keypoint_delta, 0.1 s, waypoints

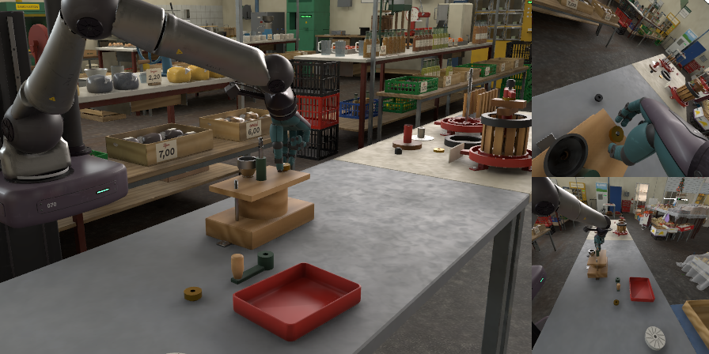R 37 316 1189, -1 100 -1, 33 1 94, 38, tips 15 20 125, 23 74 125, 7 74 125, -10 40 63, -21 39 58. Base. Camera 446, 0 28 96, 100 1 0

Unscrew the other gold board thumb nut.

R499501499478501523525500478t500500500i500500500m500501500r500499502l500500502 B500500500
